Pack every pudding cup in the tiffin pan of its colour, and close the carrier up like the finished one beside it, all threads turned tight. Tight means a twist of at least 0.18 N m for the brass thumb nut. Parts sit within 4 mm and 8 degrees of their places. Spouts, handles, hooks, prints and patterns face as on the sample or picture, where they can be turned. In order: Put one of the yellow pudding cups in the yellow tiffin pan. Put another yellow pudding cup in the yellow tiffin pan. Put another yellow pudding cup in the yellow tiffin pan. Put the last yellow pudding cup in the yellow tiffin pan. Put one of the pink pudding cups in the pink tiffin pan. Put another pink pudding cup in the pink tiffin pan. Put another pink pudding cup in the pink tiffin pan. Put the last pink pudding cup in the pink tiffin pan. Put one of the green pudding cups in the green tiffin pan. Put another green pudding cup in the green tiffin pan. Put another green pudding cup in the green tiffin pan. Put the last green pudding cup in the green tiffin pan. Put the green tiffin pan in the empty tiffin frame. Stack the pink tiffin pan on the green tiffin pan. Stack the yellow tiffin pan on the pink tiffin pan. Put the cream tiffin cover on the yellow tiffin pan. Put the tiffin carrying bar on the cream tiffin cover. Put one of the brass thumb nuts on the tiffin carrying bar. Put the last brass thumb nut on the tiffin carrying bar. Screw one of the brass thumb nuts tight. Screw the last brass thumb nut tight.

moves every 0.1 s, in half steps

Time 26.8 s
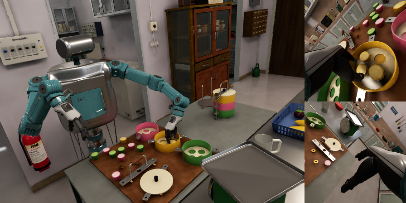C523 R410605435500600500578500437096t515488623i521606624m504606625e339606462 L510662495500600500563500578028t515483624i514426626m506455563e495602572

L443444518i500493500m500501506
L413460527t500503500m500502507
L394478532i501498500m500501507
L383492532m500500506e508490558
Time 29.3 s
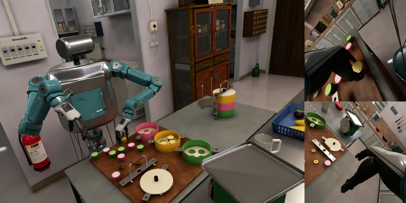C523 R410605435500600500578500437096t515488623i521606624m504606625e340606462 L435671517500600500563500578024t515481625i515427626m506457574e493611592

Lt500498500i500503499
L500498500t500494499i500507498m500500499
L500478500t500490498i501511497m500500497
L503452499t500489498
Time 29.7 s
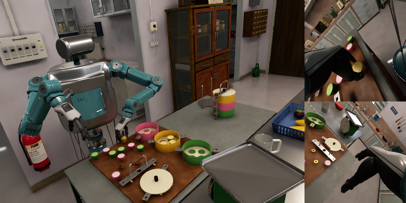C523 R410605435499600500578500437096t515488623i521606624m504606625e340606462 L435668517500600500563500578023t515481624i515429625m507457572e494611592

L521426496t501488498i502511498m500500497
L546414492m500500497
L581432487t501489498i501511498m500500497
L612460481m500500497
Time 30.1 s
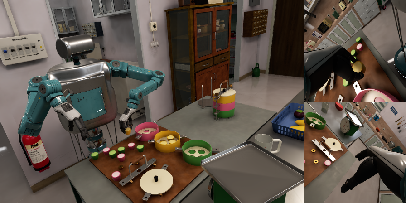C523 R410605435500600500578500437096t515488623i521606624m504606625e340606462 L448653515500600500563500578023t515480624i515429625m507457568e498601594

L629482477
L633494477m500500497
L633500477500502500500
L630500478m500500497
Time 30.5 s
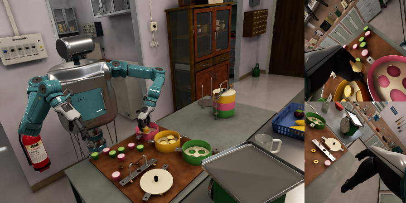C523 R410605435500600500578500437096t515488623i521606624m504606625e340606462 L476652510500600500563500578023t515480624i515429625m507457565e500595598

L619506478e503496479
L603512481
L576518488m500499499
L548520493
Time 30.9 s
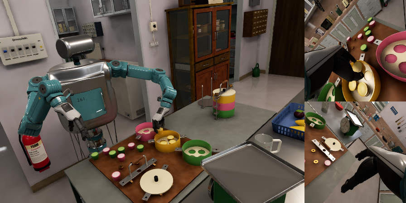C523 R410605435499600500578500437096t515488623i521606624m504606625e340606462 L494654507499600500563500577023t515480624i515429625m507456564e500596592

L523514497
hold
hold
hold
L500524500
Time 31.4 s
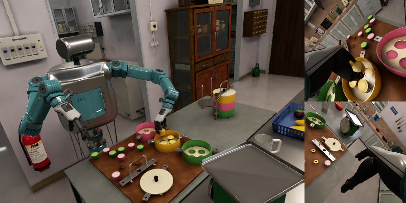C523 R410605435500600500578500437096t515488623i521606624m504606625e340606462 L497656506500600500563500577023t515480624i515429625m507456563e500597591

L500546500
L500556500
L500552500
L500540500
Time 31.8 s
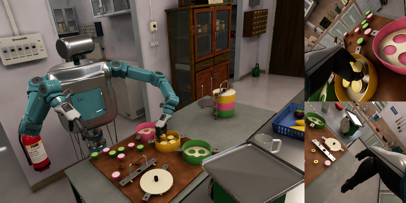C523 R410605435499600500578500437096t515488623i521606624m504606625e340606462 L497666507500600500563500578023t515480624i515429625m507456563e498601590

L498528499
L500514500
hold
hold
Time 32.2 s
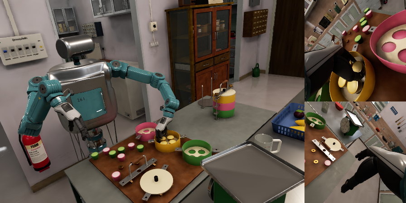C523 R410605435500600500578500437096t515488623i521606624m504606625e340606462 L497670506500600500563500577023t515480624i515429625m507456563e497603589

L500498500t500492499i501509499
L500496500t500497500i500503500
L500492500t500501500i500499500
L500486500t500501500
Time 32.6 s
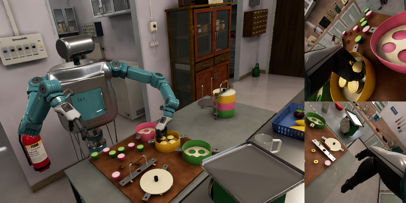C523 R410605435500600500578500437096t515488623i521606624m504606625e340606462 L497669507500600500563500578025t515482625i515428626m507456563e497603589

L500468500t500502500i500498500
L496450495500498500500t500502500i500498500
L475440472500494500500t500505500i500493500m500500502
L449444443500488500500i500493500m500501506e505482471
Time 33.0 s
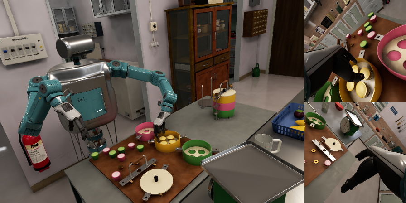C523 R410605435499600500578500437096t515488623i521606624m504606625e340606462 L494659503500600500561500580031t515485625i515423626m507456564e499599590

L429464418500484500500m500502507e499494446
L417484407500482500500t500501500m500501507e490506430
L411494401499482502500m500500505
L411496401499482502500m500499504
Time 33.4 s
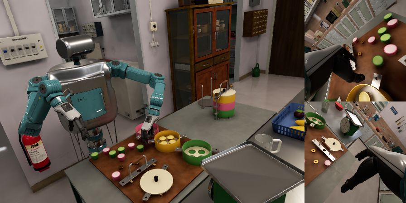C523 R410605435499600500578500437096t515488623i521606624m504606625e340606462 L476655483500600500550500587033t515487624i515420626m507457572e497600575

L411500401500482500500
L412500399498482499500
L412500399498482499500
L411500401500482500500e438500402
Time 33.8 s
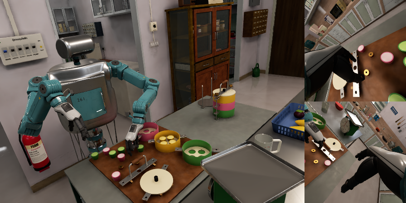C523 R410605435499600500578500437096t515488623i521606624m504606625e340606462 L458655461500600500538500592034t515487624i515420626m507456574e487603555

L411504401500482500500e428496404
L415510403498482499500
L426528416498484499500
L442542432498486499500
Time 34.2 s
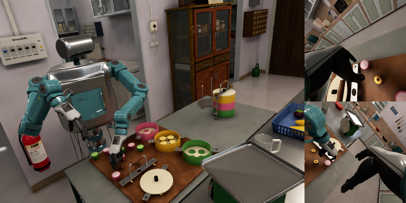C523 R410605435499600500578500437096t515488623i521606624m504606625e340606462 L441659442500600501527499596034t515487624i515420626m507456574e470603535

L467548461498490499500
L489544487
L500530500499498502500
hold
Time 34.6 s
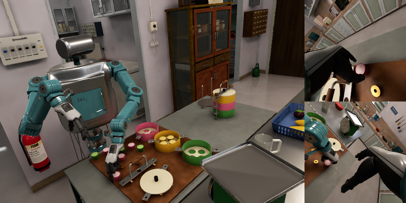C523 R410605435499600500578500437096t515488623i521606624m504606625e340606462 L438666439500600500524500597034t515487624i515420626m507456574e461606531

hold
hold
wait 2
L503502499
hold
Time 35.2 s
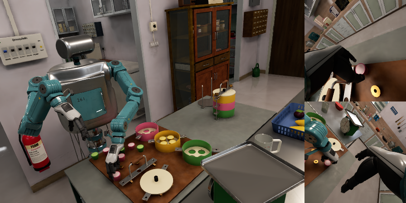C523 R410605435500600500578500437096t515488623i521606624m504606625e340606462 L438666439500600500524500597034t515487624i515420626m507456574e461606531

hold
hold
hold
Le491518504
Le482530508
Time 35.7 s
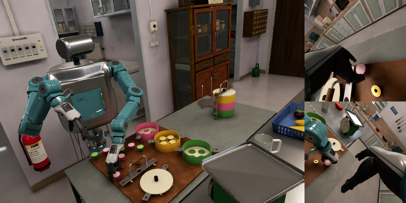C523 R410605435500600500578500437096t515488623i521606624m504606625e340606462 L438666439500600500524500597034t515487624i515420626m507456574e461607531

Le477534508
Le475532507
Le474530506
Le472526505
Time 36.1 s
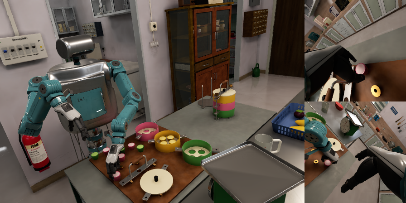C523 R410605435499600500578500437096t515488623i521606624m504606625e340606462 L438666439499600500524500597034t515487624i515420626m507456574e456614533

Le470524504
Le466524503
Le469520501
hold
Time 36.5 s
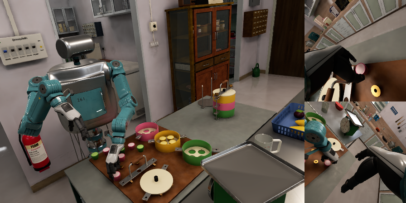C523 R410605435499600500578500437096t515488623i521606624m504606625e340606462 L438666439499600500524500597034t515487624i515420626m507456574e449619533

hold
hold
L499512502t500495500i500506500
L499524502e504496500
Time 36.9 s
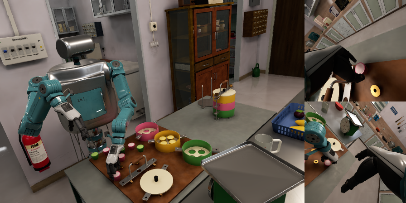C523 R410605435500600500578500437096t515488623i521606624m504606625e340606462 L438668439500600500524500597030t515485625i515423626m507456574e449619534

L500526500t500495500i500506500e507494500
L503518499t500496500i500507500e507494500
Lt500496500i500507500
Lt500496500i500502500
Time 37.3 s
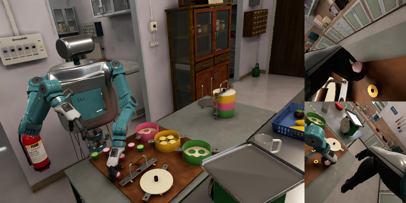C523 R410605435500600500578500437096t515488623i521606624m504606625e340606462 L438671439500600500524500597024t515481625i515428626m507456574e450618533

Li501505499
L500498500t500493499i501509498m500500498
L500478500t501489498i502512497m500500497
L501452503m500500497
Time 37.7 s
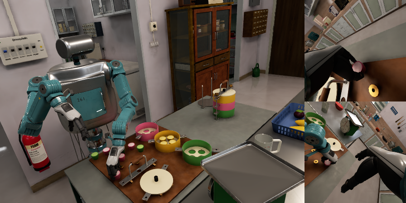C523 R410605435499600500578500437096t515488623i521606624m504606625e340606462 L438668439500600500524500597023t515481625i515429625m507456572e450618534

L510426522500496500500t501488498i502512498m500500497
L523418548500492500500i501512498m500500497
L538434582500490500500m500500497
L549456608502488501500
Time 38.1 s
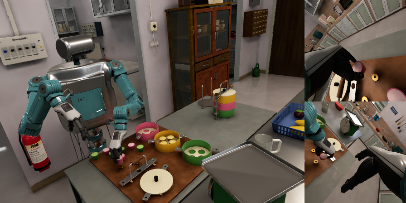C523 R410605435500600500578500437096t515488623i521606624m504606625e339606462 L444653452500600499518501598023t515481625i515430626m507456568e460622542

L555474621502488501500m500500497
L556482624502488501500
L556488624503488499500
L558490625503488499500m500500497
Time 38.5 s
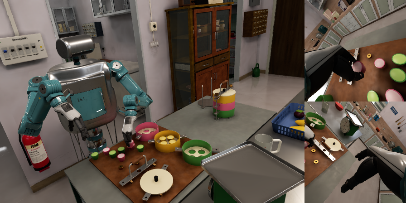C523 R410605435500600500578500437096t515488623i521606624m504606625e340606462 L456649478500600499509501600023t515481625i515430626m507456566e472629563

L558492625502488501500
L557494627502488501500
L557498627502486501500m500499499
L558500625502486501500
